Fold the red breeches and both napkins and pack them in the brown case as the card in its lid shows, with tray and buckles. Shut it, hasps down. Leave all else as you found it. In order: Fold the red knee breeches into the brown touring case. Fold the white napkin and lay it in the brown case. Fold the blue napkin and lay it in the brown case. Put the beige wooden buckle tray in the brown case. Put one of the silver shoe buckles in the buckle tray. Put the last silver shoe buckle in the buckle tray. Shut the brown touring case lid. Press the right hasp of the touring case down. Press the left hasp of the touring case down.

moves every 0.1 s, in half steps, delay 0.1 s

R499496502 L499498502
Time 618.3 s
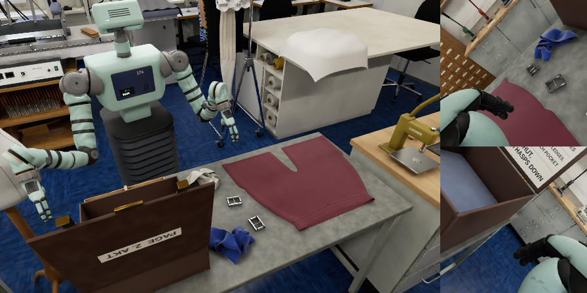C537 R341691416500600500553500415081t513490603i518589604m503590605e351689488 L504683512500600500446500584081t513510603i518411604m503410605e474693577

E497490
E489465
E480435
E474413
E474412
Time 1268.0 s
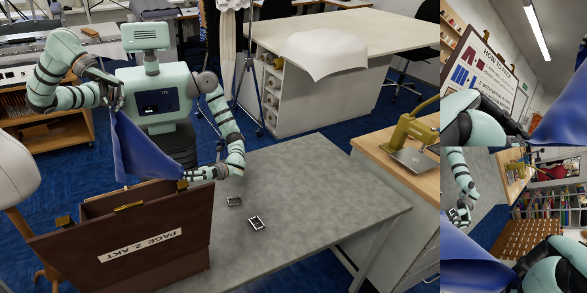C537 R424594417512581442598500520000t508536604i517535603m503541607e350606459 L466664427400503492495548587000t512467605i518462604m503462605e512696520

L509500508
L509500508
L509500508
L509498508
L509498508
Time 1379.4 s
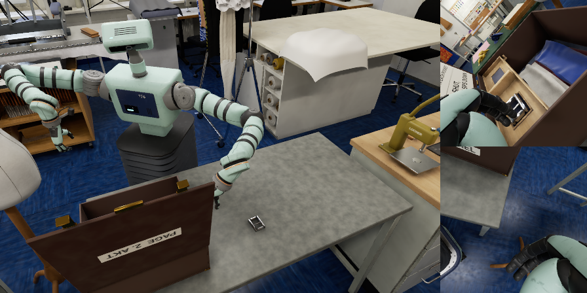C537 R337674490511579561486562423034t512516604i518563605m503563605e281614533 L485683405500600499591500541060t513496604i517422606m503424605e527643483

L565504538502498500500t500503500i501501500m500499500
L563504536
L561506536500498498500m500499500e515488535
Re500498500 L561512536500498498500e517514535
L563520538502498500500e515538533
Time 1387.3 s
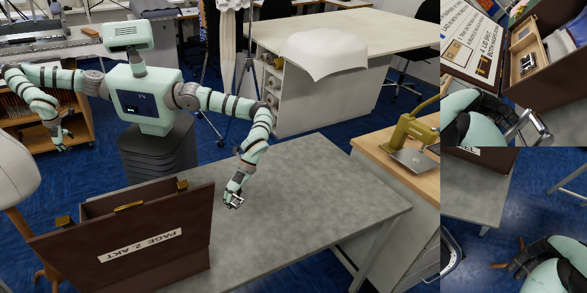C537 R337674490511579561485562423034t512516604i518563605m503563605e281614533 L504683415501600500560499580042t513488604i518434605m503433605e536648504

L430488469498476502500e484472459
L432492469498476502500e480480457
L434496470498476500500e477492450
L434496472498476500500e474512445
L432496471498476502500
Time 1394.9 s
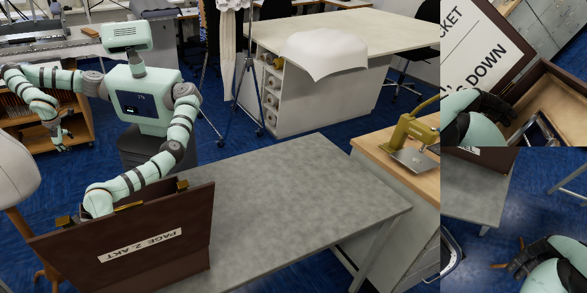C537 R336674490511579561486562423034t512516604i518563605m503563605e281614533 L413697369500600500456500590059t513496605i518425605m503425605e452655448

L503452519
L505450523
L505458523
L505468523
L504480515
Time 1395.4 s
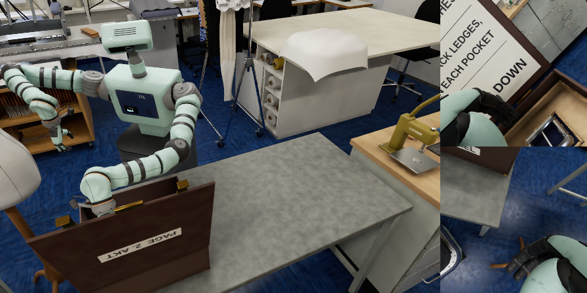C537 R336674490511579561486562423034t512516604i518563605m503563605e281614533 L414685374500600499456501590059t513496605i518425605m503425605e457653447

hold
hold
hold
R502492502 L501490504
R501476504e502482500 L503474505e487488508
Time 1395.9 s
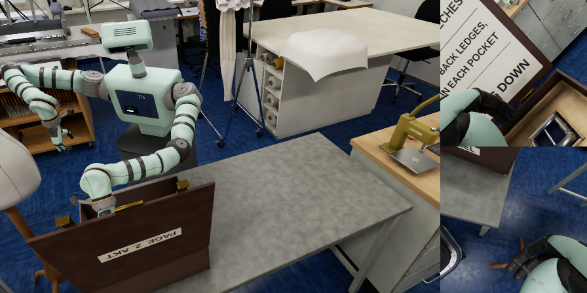C537 R336674490511579561486562423034t512516604i518563605m503563605e281614533 L414684375500600500456500590059t513496605i518425605m503425605e458653447

R501460504e506464503 L503456505e479476517
R503450505e508454503 L501446506e475466518
R503450505e506458503 L501452506e473468516
R502456500e506462501 L502460502e477466515
R500466498e504466499 L502468500e479466515
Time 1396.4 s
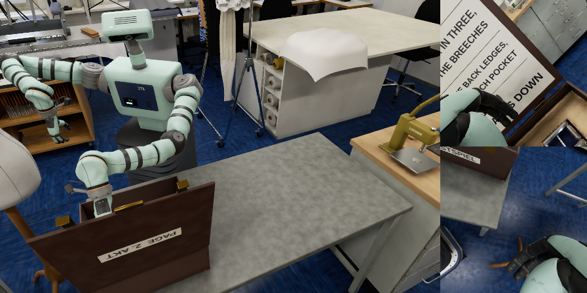C537 R337662491511579560486561422034t512516604i518563605m503563605e282605535 L414671375500600500457500590059t513496605i518425605m503425605e454646450

R500476498e502470498 L502480500e481466515
L502494502
hold
R502498502 L502498502
R502490500 L500488500
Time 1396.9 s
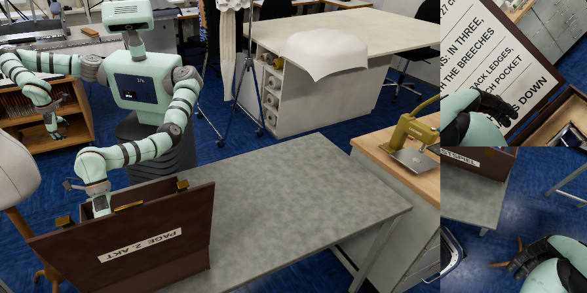C537 R336659490511579561486562423034t512516604i518563605m503563605e283599534 L414669375500600500456500590059t513496605i518425605m503425605e451640453

R502490502e502492498 L502488502e493488503
R501488504 L501488504
R501488504 L503486505
R502490502e503494496 L503488505e493490503
R502488500e503490496 L502486502e491486503
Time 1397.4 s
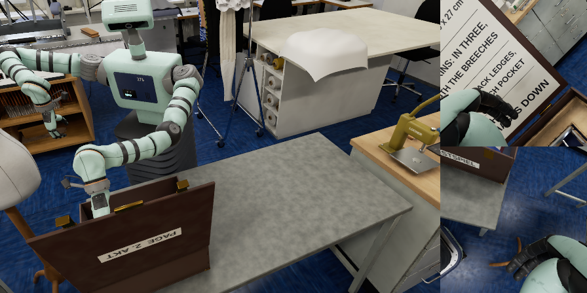C537 R336657490511579561486562423034t512516604i518563605m503563605e283597535 L414667375500600500456500590059t513496605i518425605m503425605e450639454

R502488500e502490498 L502488502e491486503
R502490502e502492498 L504490503e493490503
R502488502 L502488502e493488503
R502488502 L501490504e493488503
R502490502 L501490504e493490503
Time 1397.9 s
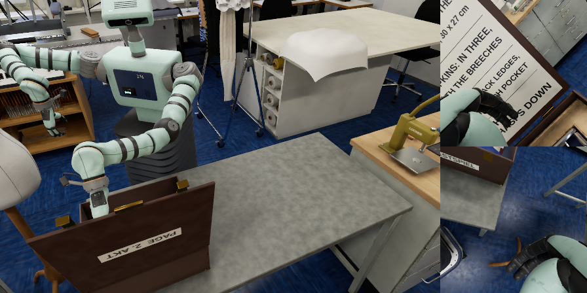C537 R336654490511579561486562423034t512516604i518563605m503563605e283594535 L414664375500600500456500590059t513496605i518425605m503425605e449636454

R502492502 L504492503
L504494503
R502494500
hold
hold
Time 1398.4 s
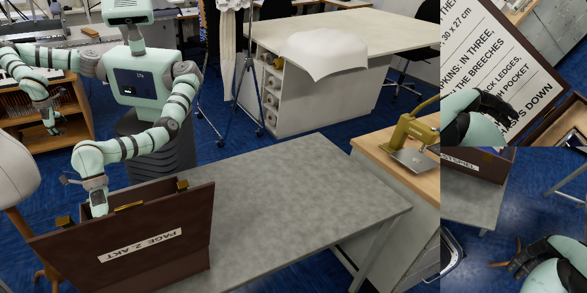C537 R336653490511579561486562423034t512516604i518563605m503563605e283593535 L414663375500600500456500590059t513496605i518425605m503425605e449635455

hold
L507482505496500501500t500498500i499502500m500501500
L513468508492502501500t500493500i499505500m500503500
L519452509488502502500t500497500i500502500m500501500
L525438508485502504500t500501500i500499500
L532426505481504503500
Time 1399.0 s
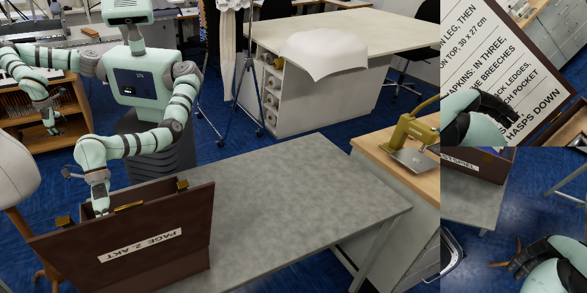C537 R336653490511579561486562423034t512516604i518563605m503563605e283593535 L416657375499600494457505590052t513492605i518428605m503427605e453637455

L536416502477506503500
L538416502477506503500
L540418500477506503500
R502498502 L541420496477504503500
L541420494475504504500e543476497
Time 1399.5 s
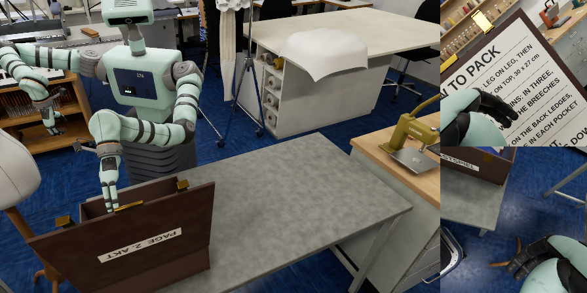C537 R336653490511579561486562423034t512516604i518563605m503563605e283593535 L426635375495596473462523589056t513495605i518426605m503426605e464637454

L544418493475506502500
L548416489477506503500
L551420484477504505500
L550424475475504504500
L548438467477506503500
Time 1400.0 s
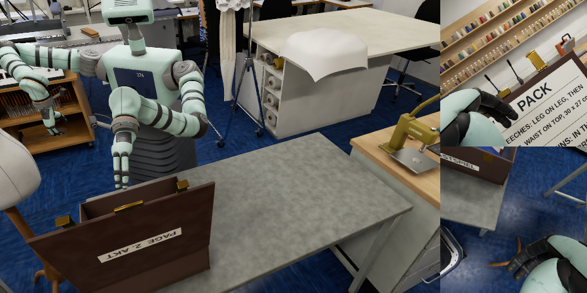C537 R336653490511579561486562423034t512516604i518563605m503563605e283593535 L438613370490588453464541584056t513495605i518426605m503426605e475630453

L547452461479504503500
L543464456484502502500
L538474453490502502500
L530484460492502501500
L520490473494502501500
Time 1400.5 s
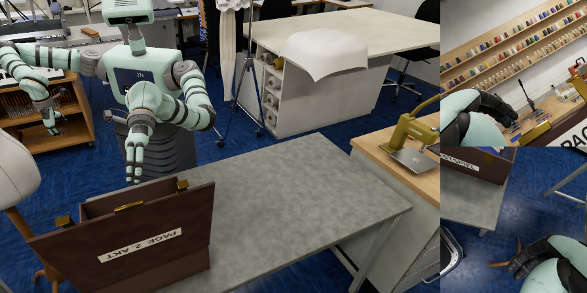C537 R336653490511579561486562423034t512516604i518563605m503563605e283593535 L450601358487579440466553577056t513495605i518426605m503426605e481622453

L510494487
L504496499498500500500
hold
hold
hold
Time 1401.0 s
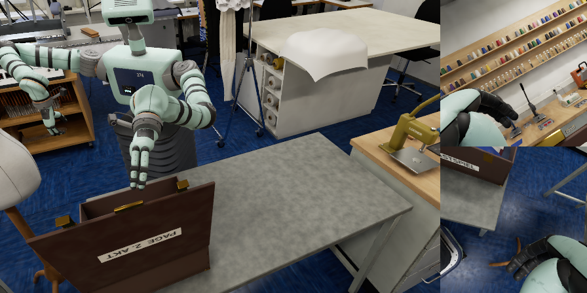C537 R336653490511579561486562423034t512516604i518563605m503563605e283593535 L453600354486577438467556576056t513495605i518426605m503426605e481621453

hold
hold
L497496504
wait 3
L500498502
L498502500
L496506499
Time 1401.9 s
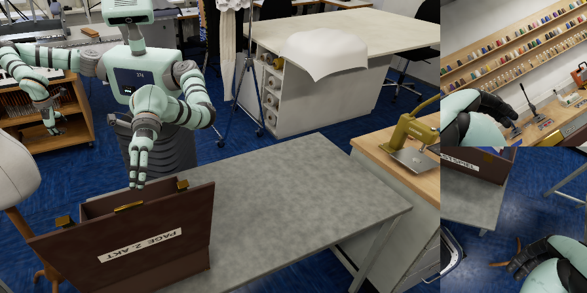C537 R336653490511579561486562423034t512516604i518563605m503563605e283593535 L452600354486577438467556576056t513495605i518426605m503426605e481621453

L496508499
L496508499
L496506499
L498506500
L498506500
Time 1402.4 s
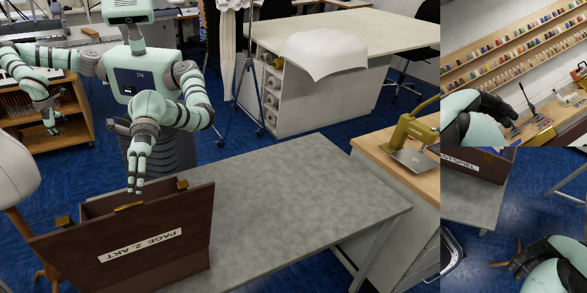C537 R336653490511579561486562423034t512516604i518563605m503563605e283593535 L451603352486577438467556576056t513495605i518426605m503426605e480622453

L498506500
L496506499
L496506499
L498506498
L498506498t500496500i500503500m500502500
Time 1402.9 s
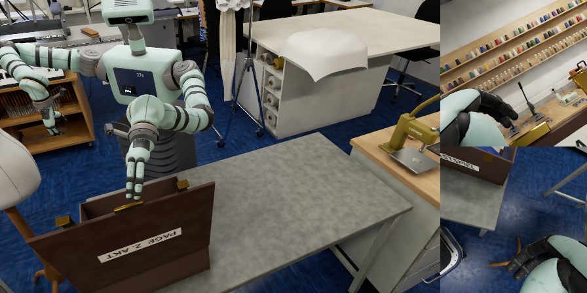C537 R336653490511579561486562423034t512516604i518563605m503563605e283593535 L450605351486577438467556576056t513495605i518426605m503426605e479623453

L498506498t500499500i500502500
L498506498t500498500i500502500m500501500
L498506498t500491500i500506500m500504500
L499506496t500499500i500501500m500501500
L499506496t500493500i500505500m500504500
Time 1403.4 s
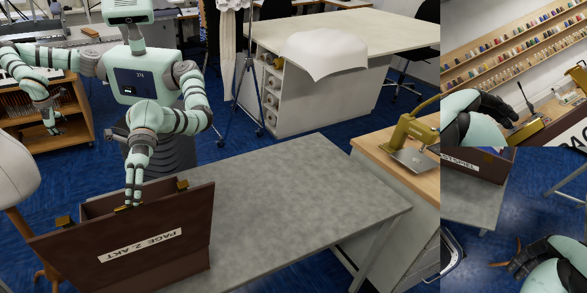C537 R336653490511579561486562423034t512516604i518563605m503563605e283593535 L450608350486577438467556576050t513491605i518430605m503429605e478623453

L498506498t500503500i500498500m500499500
L498504498m500499500
L501504496
L501504496
L500502498
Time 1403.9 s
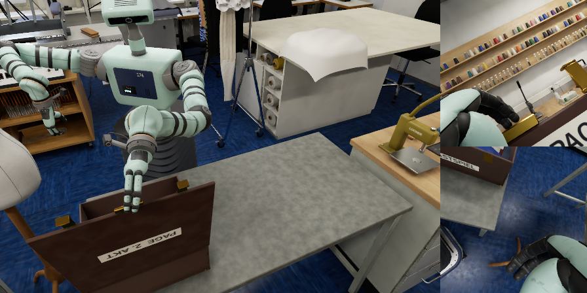C537 R336653490511579561486562423034t512516604i518563605m503563605e283593535 L449610348486577438467556576049t513491605i518430605m503429605e477623453

L500500500
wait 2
Lt500498500i500502500m500502500
Lt500496500i500505500m500505500
hold
Lt500496500i500505500m500505500
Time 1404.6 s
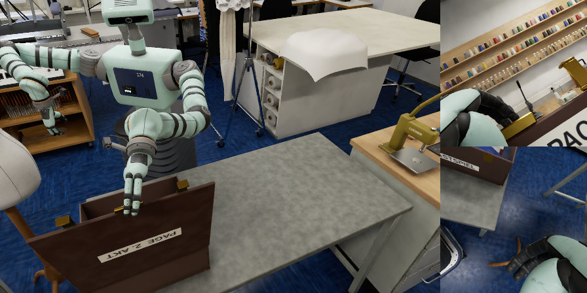C537 R336653490511579561486562423034t512516604i518563605m503563605e283593535 L449611347486577438467556576046t513490605i518431605m503431605e477623453

Lt500496500i500505500m500505500
Lt500496500i500505500m500505500
Lt500496500i500505500m500505500
Lt500495500i500505500m500505500
Lt500495500i500505500m500505500
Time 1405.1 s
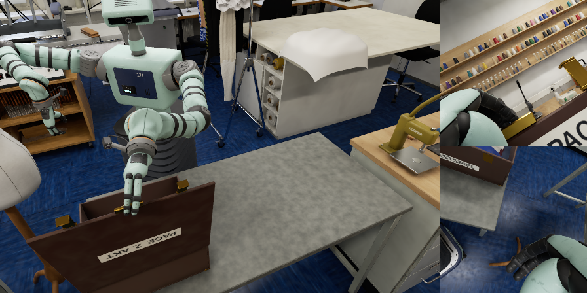C537 R336653490511579561486562423034t512516604i518563605m503563605e283593535 L449611347486577438467556576033t513484605i518439605m503439605e477623453

Lt500495500i501500500m500505500
Lt500494500i500499500m500506500
Lt500494500m500506500
Lt500495500m500506500
Lt500494500m500506500
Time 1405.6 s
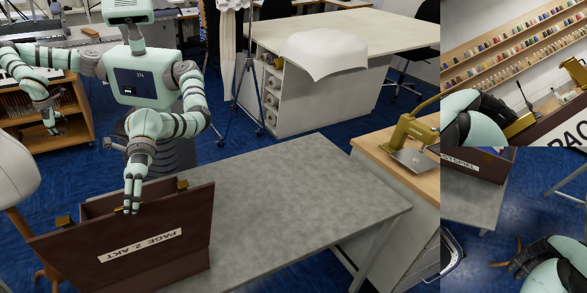C537 R336653490511579561486562423034t512516604i518563605m503563605e283593535 L449611347486577438467556576020t513477605i518440606m503447606e477623453

Lt500494500m500501500
Lt500494499
Lt500498499i500502500m500503499
Lt500496498i500505499m500506498
Lt500493497i500507498m501507497
hold
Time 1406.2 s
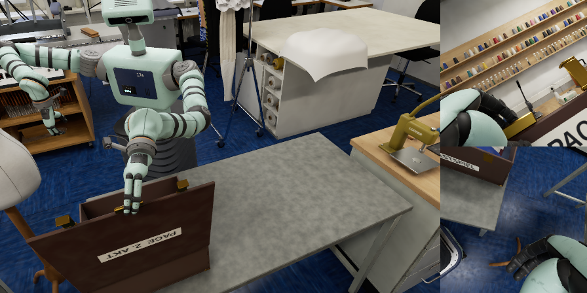C537 R336653490511579561486562423034t512516604i518563605m503563605e283593535 L449611347486577438467556576011t513470604i518443605m503451606e477623453

L501496504498500500500i500504499
Li500503500m500505498
Li500502500
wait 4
L501494504
hold
hold
hold
L501494508
L498494514
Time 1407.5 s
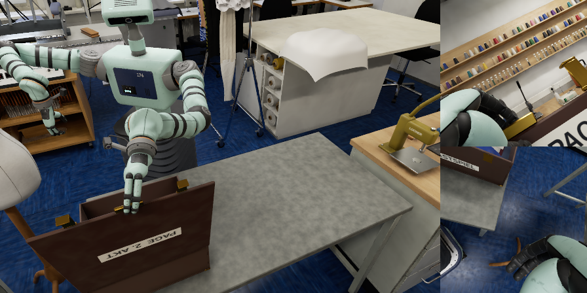C537 R336653490511579561486562423034t512516604i518563605m503563605e283593535 L449611347486577438467556576011t514470604i518443605m503451606e477624453

L498494516
L498494514
L498494514
L498494514e506498501
L498494514
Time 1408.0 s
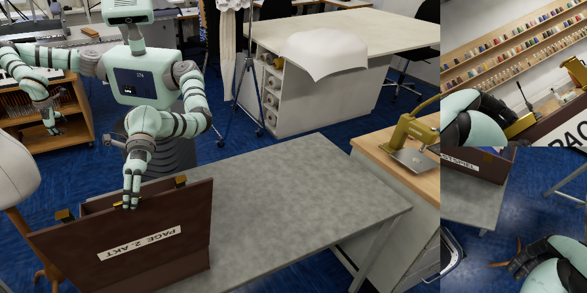C537 R336653490511579561486562423034t512516604i518563605m503563605e283593535 L448611349486577437467556576010t514470604i518443605m503451606e478625453

L498494510
hold
hold
L498494512
L493492521
